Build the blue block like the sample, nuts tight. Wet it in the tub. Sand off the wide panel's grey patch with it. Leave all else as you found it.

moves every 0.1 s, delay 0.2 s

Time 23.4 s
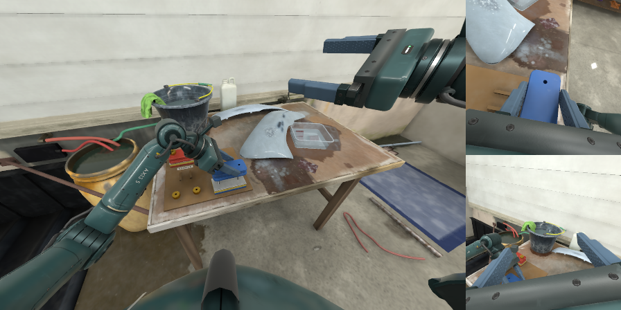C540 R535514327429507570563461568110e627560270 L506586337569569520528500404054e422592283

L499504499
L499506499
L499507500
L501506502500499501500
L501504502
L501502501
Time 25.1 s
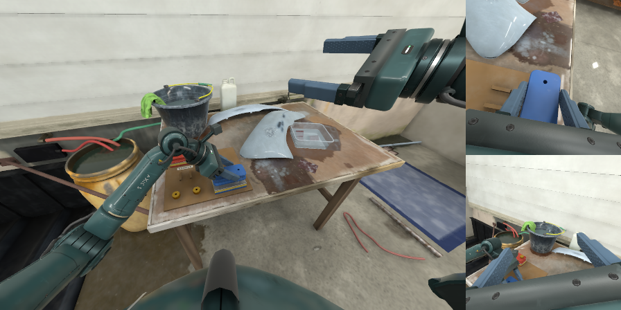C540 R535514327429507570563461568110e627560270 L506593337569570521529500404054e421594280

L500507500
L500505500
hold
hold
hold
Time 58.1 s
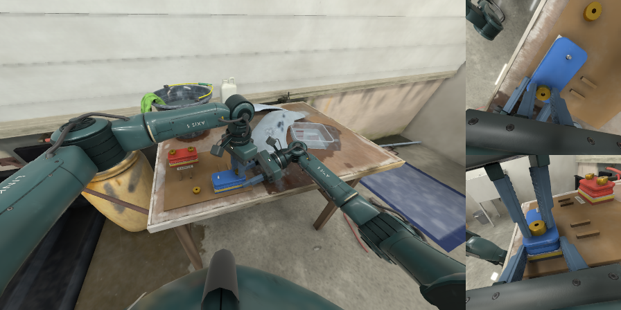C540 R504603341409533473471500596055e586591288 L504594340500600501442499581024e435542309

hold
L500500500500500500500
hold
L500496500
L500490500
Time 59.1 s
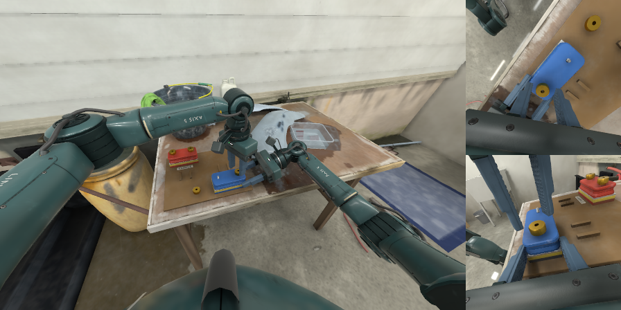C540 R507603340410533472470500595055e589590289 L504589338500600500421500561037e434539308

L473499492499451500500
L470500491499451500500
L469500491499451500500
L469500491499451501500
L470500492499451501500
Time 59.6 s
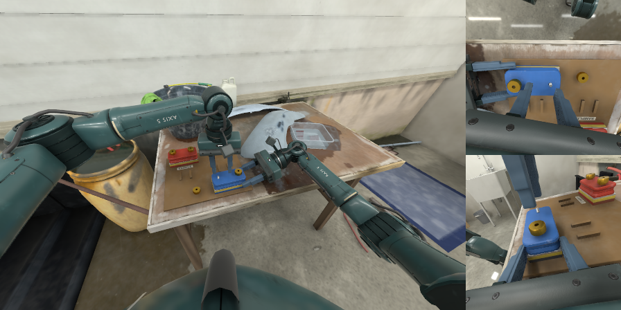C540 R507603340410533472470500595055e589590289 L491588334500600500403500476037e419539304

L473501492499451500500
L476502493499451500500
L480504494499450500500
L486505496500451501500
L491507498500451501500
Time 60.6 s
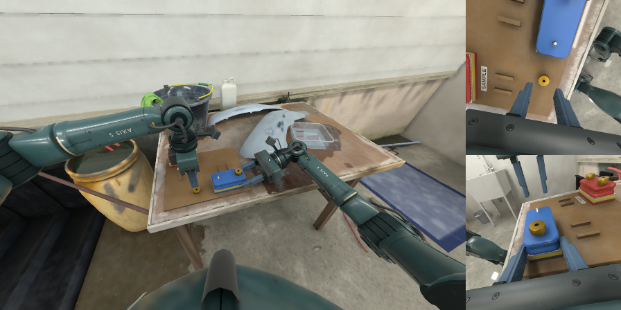C540 R507603340410533472470500595055e589590289 L472592329500600500536500407037e404542297

hold
L501509500
L501517499
L500522499
L500522500
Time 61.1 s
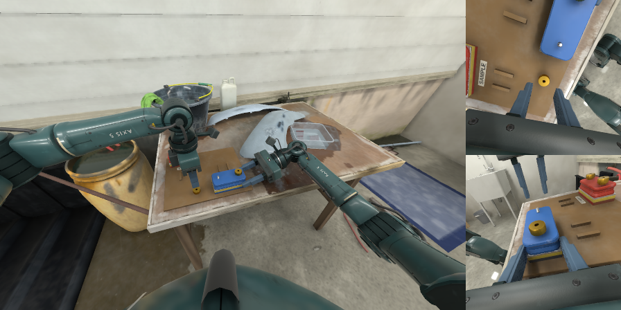C540 R507603340410533472470500595055e589590289 L473595329500600500537500407037e404544297

L500520500
L500516500
L500509500
hold
hold
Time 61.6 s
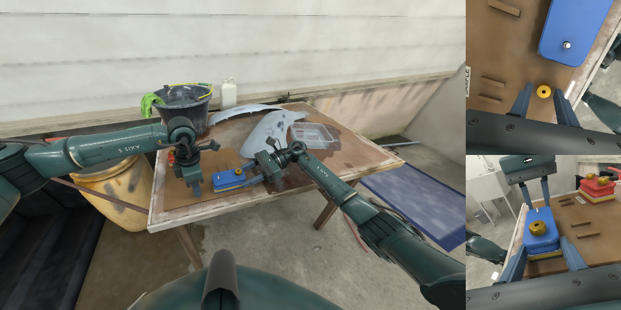C540 R507603340410533472470500595055e589590289 L473604329500600500537500407037e404548296

L500500500500500500473
hold
hold
hold
hold
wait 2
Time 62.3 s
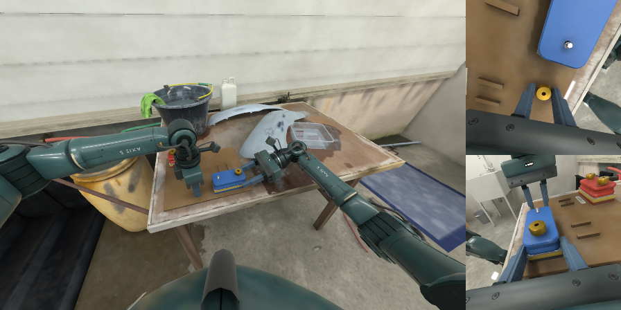C540 R507603340410533472470500595055e589590289 L473605329500600500537500407024e404548296

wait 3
L500493500
L500486500500496500500
L500479500500478500500
L500476499499459500500
L501475500499450501500
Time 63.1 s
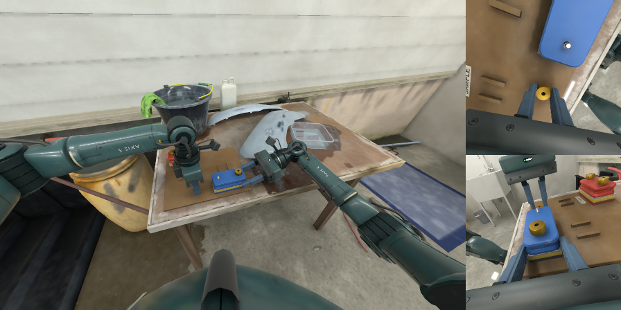C540 R507603340410533472470500595055e589590289 L473601329500600500543500410024e404546296

L503477501499447501500
L507481502500447500500
L511484503500446500500
L518491505499447500500
L524497507499447500500
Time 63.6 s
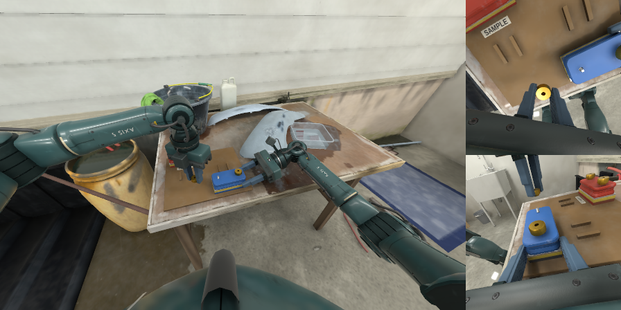C540 R507603340410533472470500595055e589590289 L475589329500600500598500481024e407542298

L528500508499447500500
L528500508500447500500
L525500508500446500500
L522500507499446500500
L517500505499447500500
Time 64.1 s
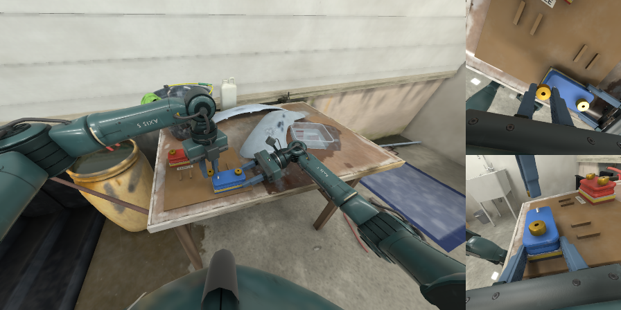C540 R507603340410533472470500595055e589590289 L488588333500600500571500571024e420542304

L512500503500451501500
L506500501500468500500
hold
hold
L500500500500500500500
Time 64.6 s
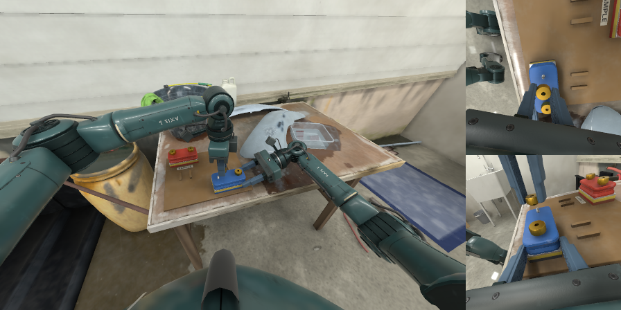C540 R507603340410533472470500595055e589590289 L495588335500600500501500600024e425542306

hold
L499500500500499500500
L495502499500494500500
L491504499500489500500
L491505499500492500500
L493505499
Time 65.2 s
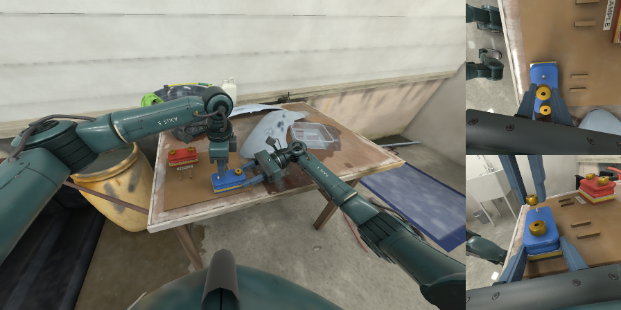C540 R507603340410533472470500595055e589590289 L493588335500600500495500600024e423542305

L495505499
L497505499
L499506500
L500506500
L500505500500499500500
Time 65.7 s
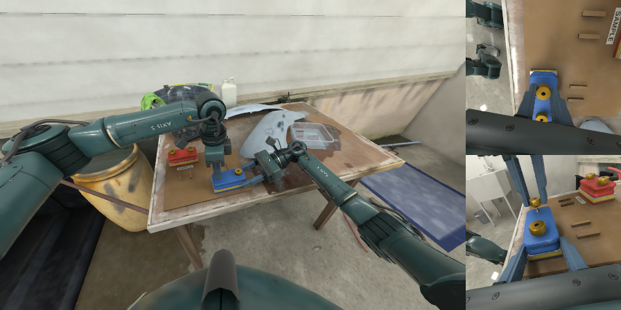C540 R504603341410533472471500596055e586590288 L488591335500600500491500600024e418544306

L500505500500503501500
L500503500500523500500
L500501500500544500500
L500501500500554500500
L500501500501556500500
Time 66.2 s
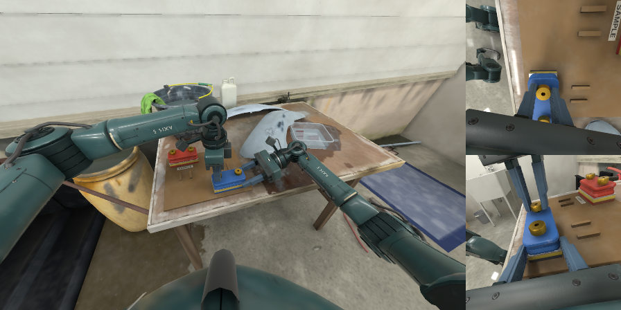C540 R504603341410533472471500596055e586590288 L488593335500600500513500599023e418545306

L500501500501557500500
L500501500501557500500
L500501499501557499500
L500501499501557499500
L500501499500556500500
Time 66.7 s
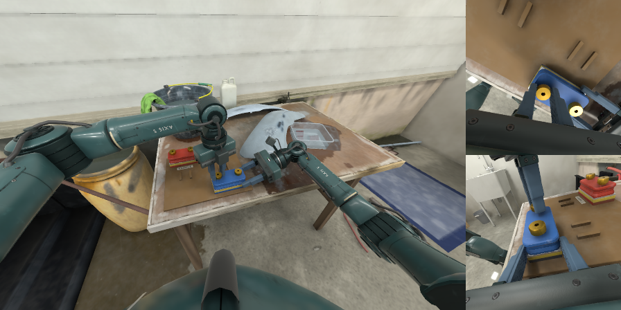C540 R507603340410533472470500595055e589590289 L491593335500600500592500540023e421544305

L500501499500556500500
L500501499500556500500
L499501499501557499500
L499501500500557499500
L499501500500556500500
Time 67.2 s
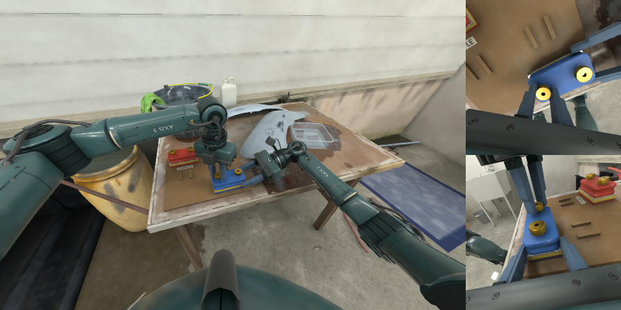C540 R507603340410533472470500595055e589590289 L491593335500600500581500442023e421543304

L499501500501556500500
L499501500501556500500
L499501500501557500500
L499501500501556500500
L499501501501557500500
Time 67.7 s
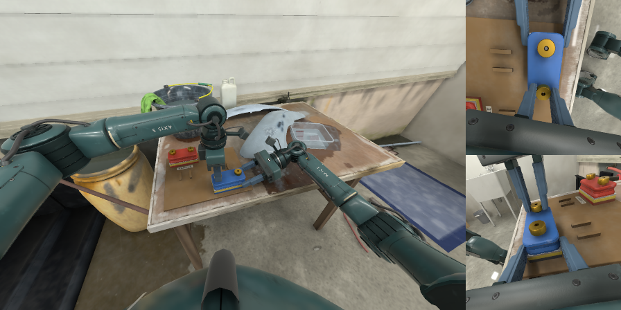C540 R507603340410533472470500595055e589590289 L491593334500600500491500400023e421543305

L499501501501557500500
L499501501501556500500
L499501501501556500500
L499501501501557500500
L499501501501557499500
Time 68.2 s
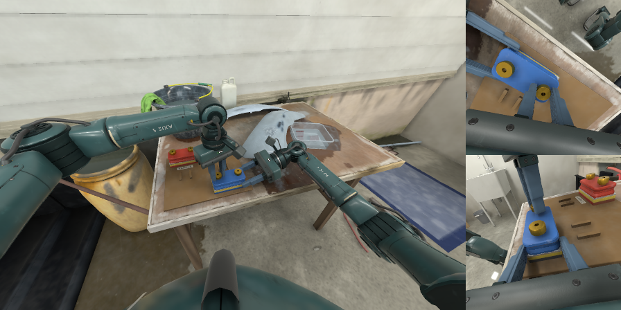C540 R504603341410533472471500596055e586590288 L488594335500600500409500458023e418543306

L500501501501556499500
L500501501501556499500
L500501501501556500500e500497500
L500501501501552500500
L500501500500533500500
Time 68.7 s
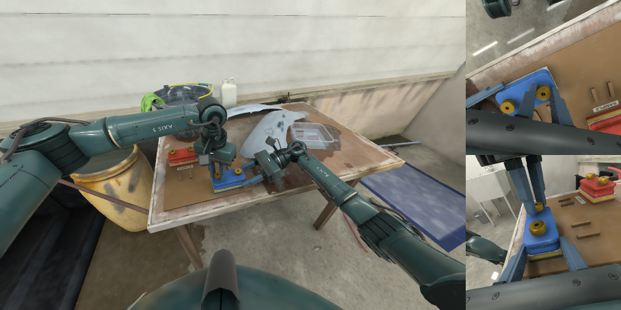C540 R504603341410533473471500596055e586590288 L488594335500600500418500557023e418542306

L500501500500513500500
hold
hold
L500501500500499500511
hold
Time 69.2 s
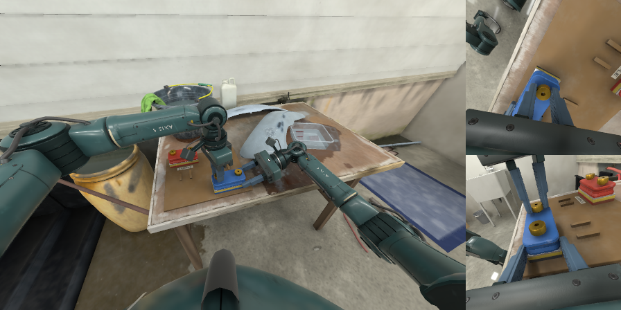C540 R508604339410533472471500596055e590592287 L492595333500600500447500585023e422543303

hold
hold
L500499500500496499500
L500499500500477500500
L500499500500457500500
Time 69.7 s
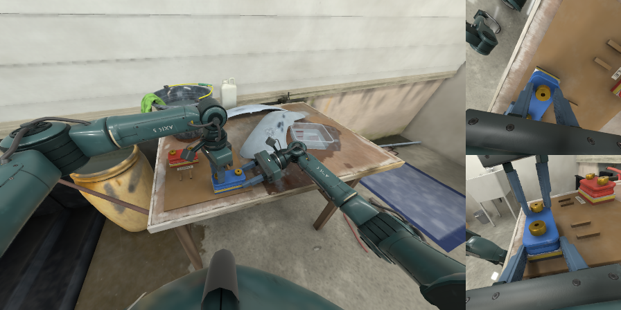C540 R508604338410533472470500596055e590592286 L492595333500600500445500584034e422543303

L500499500500446500500
L500499500499443500500
L500500500499443500500
L500500500499443500500
L500500500499444500500
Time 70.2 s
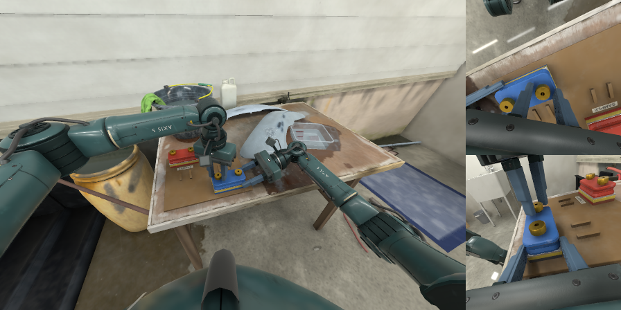C540 R506604340410533472470500595055e588591289 L490594335500600500401500515034e420543305

L500500500499444500500
L500500500499443500500
L500500500499444501500
L500500500500443501500e500498500
L500500499500443500500
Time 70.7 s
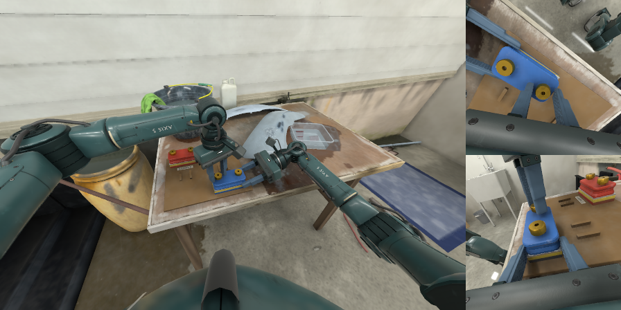C540 R508604338410533472470500595055e590591287 L491595333500600500436500423034e422544303

L500499500500444500500
L500500500499444500500
L500500500499444500500
L500500500499443500500
L500500500499443500500
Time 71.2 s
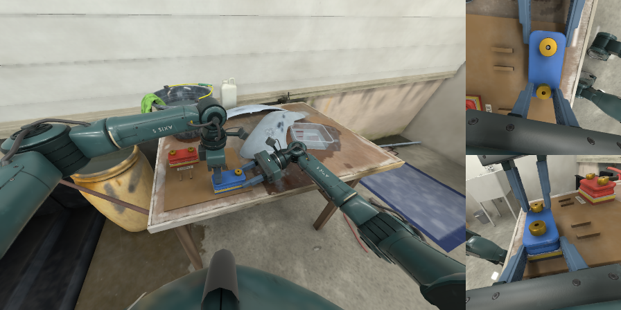C540 R506604340410533472470500595055e588591289 L490595335500600500534500406034e420544305

L500500500499444501500
L500500500500444501500
L500500500500444500500
L500500499499444500500
L500500500499444500500e499497500
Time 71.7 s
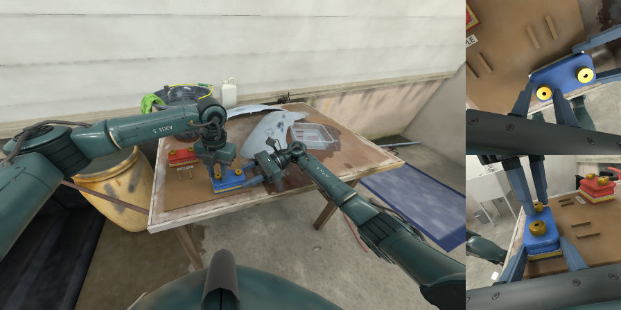C540 R506604340410533472470500595055e588591289 L490594335500600500598500482034e420545304

L500500500499444501500
L500500500499444501500
L500499500500443500500
L500500500500443500500
L500500500499444500500
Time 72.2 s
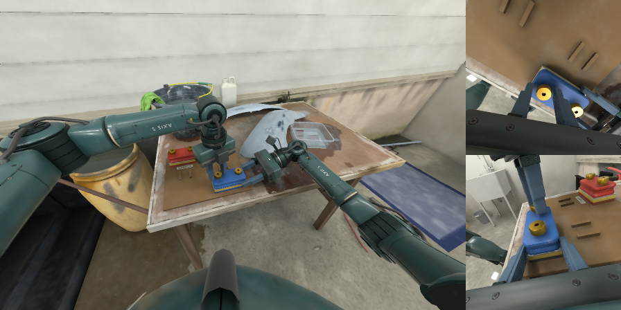C540 R507602340410533472470500595055e589590289 L490593335500600500566500575034e421542304

L500500500499447500476
L500500500499466500500
hold
L500500500500498500500
L500500500500504500500
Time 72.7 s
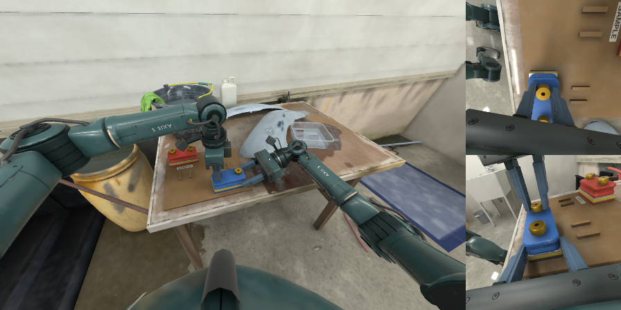C540 R507602340410533472470500595055e589590289 L490593335500600500490500600024e421543304

L500500500500523500500
L500500500501544500500
L500500500501554500500
L500500500501556500500
L500501500501556500500
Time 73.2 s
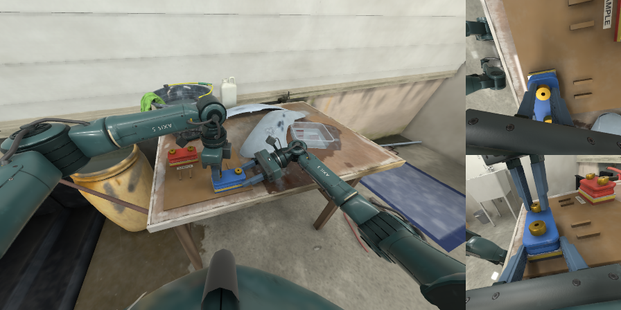C540 R507602340410533472470500595055e589590289 L490593335500600500532500595023e421542305

L500501499501557499500
L500500499501557499500
L500500499501557499500
L500500500501556500500
L500500500500556500500
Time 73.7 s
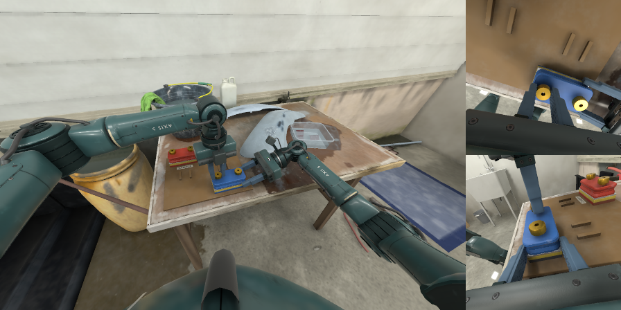C540 R507602340410533471470500595055e589590289 L490593335500600500598500520023e421542305

L499500500500556499500
L499500500501556499500
L499500500501557499500
L500501500500557500500
L499501500500556500500
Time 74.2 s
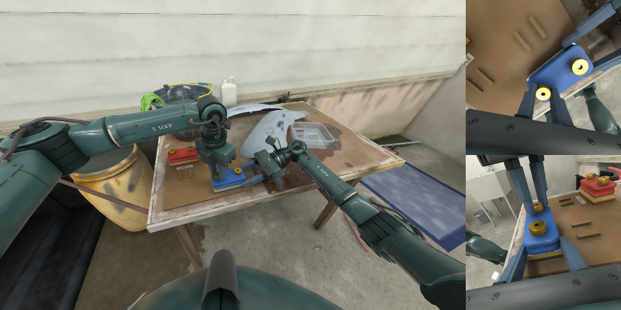C540 R507602340410533471470500595055e589590289 L491593335500600500567500426023e421542305

L499500500501556500500
L499500500501556500500
L499501500501556500500
L499501501501557500500
L499501501501557499500
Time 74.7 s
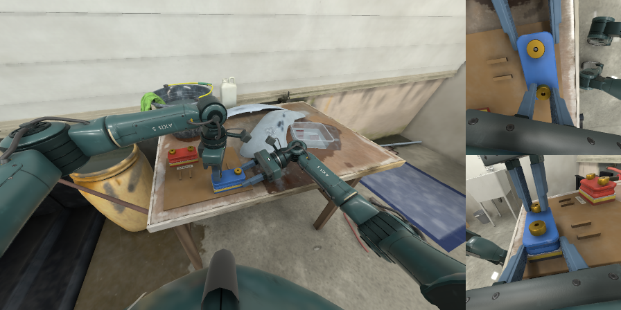C540 R507602340410533472470500595055e589590289 L491593334500600500471500404023e421542305

L499501501501556499500e499495500
L499501500501556500500
L500501501501556500500
L500501501501556500500
L500501500501557499500
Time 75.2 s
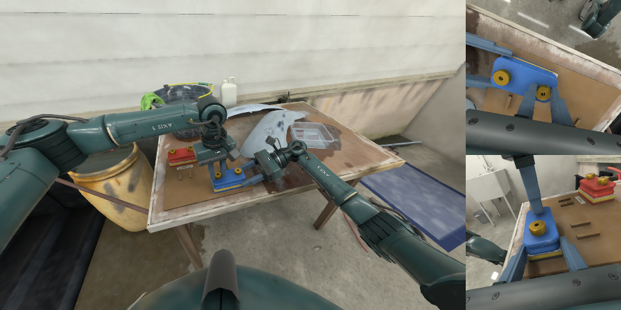C540 R504602341410533473471500596055e586590288 L488593335500600500403500478023e418541306

L500501500501557499500
L500501500501556499500
L500501500500553499500
L500500500500534500500
hold
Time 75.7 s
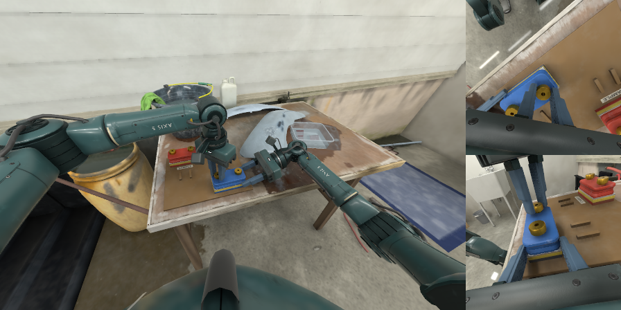C540 R504602341409533473471500596055e586590288 L488593335500600500431500572023e418541306

L500500500500502500500
hold
L500500500500500500511
hold
hold
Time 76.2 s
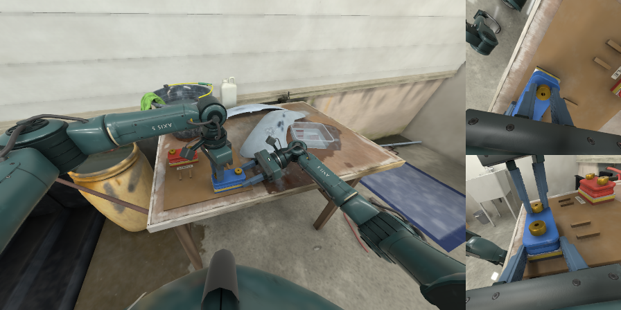C540 R507602340410532472470500595055e589590289 L490593335500600500446500584026e421541305

hold
L500500500500496500500
L500500500500477500500
L500500500500456500500
L500500500499446500500
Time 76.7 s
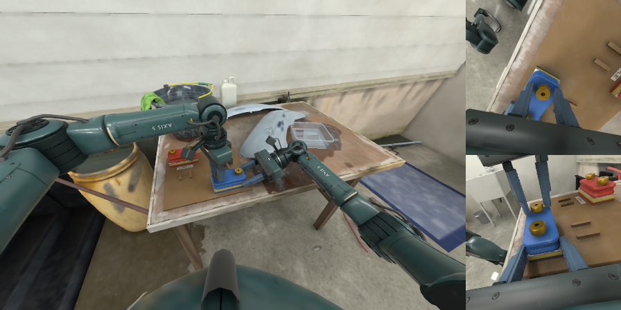C540 R504602341410533473471500596055e586590288 L488593335500600500436500576034e418541306

L500500500499444500500
L500500500499444500500
L500500500500444500500
L500500500500443500500
L500500500499443500500
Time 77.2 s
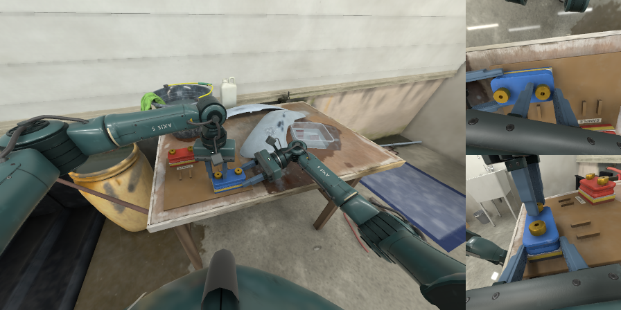C540 R507602340410533472470500595055e589590289 L490593335500600500401500485034e421541304

L500500500499444500500
L500500500499444500500
L500500499499444500500
L500500500499443501500
L500500500499443501500
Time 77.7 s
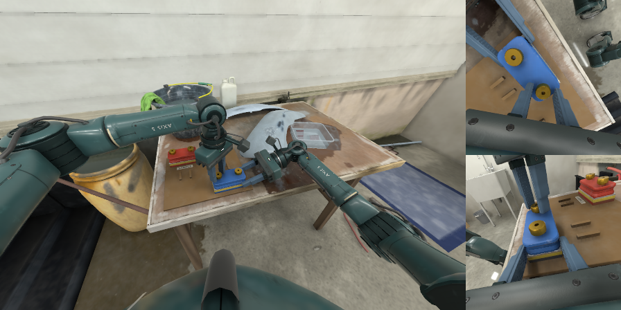C540 R507602340410533472470500595055e589590289 L490593335500600500463500407034e421542304

L500500500500444500500
L500500500500444500500
L500500500499444500500
L500500500499444500500
L500500500500444501500
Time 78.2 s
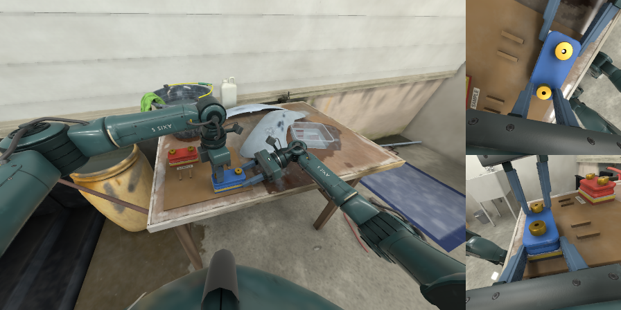C540 R504602341410533472471500596055e586590288 L488593335500600500561500421034e418542306

L500500500500444501500
L501500500499443500500
L500500500499444500500
L500500500499444500500
L500500500499444500500
